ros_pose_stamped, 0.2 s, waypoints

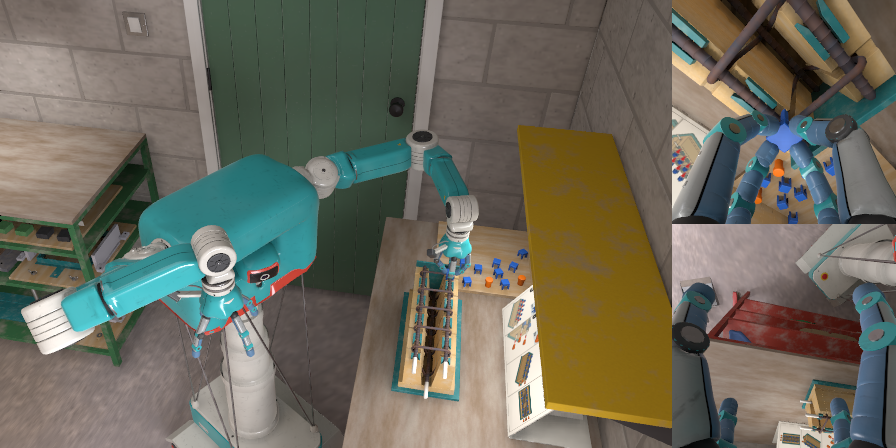R 323 -266 369, 0 1 -100, 0 100 1, 126, tips 0 -73 123, 72 0 123, 0 72 123, -72 0 123. L 428 403 152, 0 0 -100, -84 -54 0, 17, tips 0 15 123, 14 0 123, 0 -15 123, -16 0 122. Base. Camera 1027 -716 1287, -53 58 -62, 73 69 1
right_pose: {position: {x: 0.3227, y: -0.2665, z: 0.3686}, orientation: {x: 0.000, y: -1.000, z: -0.005, w: 0.002}}
right_gripper: {position: 0.1261}
right_thumb: {thumb_x: 0.0000, thumb_y: -0.0726, thumb_z: 0.1232}
right_index: {index_x: 0.0724, index_y: 0.0000, index_z: 0.1233}
right_middle: {middle_x: 0.0000, middle_y: 0.0724, middle_z: 0.1233}
right_ring: {ring_x: -0.0724, ring_y: 0.0000, ring_z: 0.1233}
left_pose: {position: {x: 0.4282, y: 0.4033, z: 0.1518}, orientation: {x: -0.878, y: 0.478, z: 0.001, w: 0.001}}
left_gripper: {position: 0.0169}
left_thumb: {thumb_x: 0.0000, thumb_y: 0.0150, thumb_z: 0.1227}
left_index: {index_x: 0.0144, index_y: 0.0000, index_z: 0.1232}
left_middle: {middle_x: 0.0000, middle_y: -0.0153, middle_z: 0.1231}
left_ring: {ring_x: -0.0160, ring_y: 0.0000, ring_z: 0.1225}
base: {forward: 0.0000, left: 0.0000, turn_left: 0.000}

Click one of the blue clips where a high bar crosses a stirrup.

right_pose: {position: {x: 0.3226, y: -0.2663, z: 0.3684}, orientation: {x: 0.000, y: -1.000, z: -0.005, w: 0.002}}
right_ring: {ring_x: -0.0723, ring_y: 0.0000, ring_z: 0.1233}
left_pose: {position: {x: 0.4282, y: 0.4034, z: 0.1523}, orientation: {x: -0.879, y: 0.478, z: 0.001, w: 0.001}}
left_gripper: {position: 0.0033}
left_thumb: {thumb_x: 0.0000, thumb_y: 0.0145, thumb_z: 0.1223}
left_index: {index_x: 0.0129, index_y: 0.0000, index_z: 0.1227}
left_middle: {middle_x: 0.0000, middle_y: -0.0138, middle_z: 0.1226}
left_ring: {ring_x: -0.0150, ring_y: 0.0000, ring_z: 0.1220}
base: {forward: 0.0000, left: 0.0000, turn_left: -0.001}
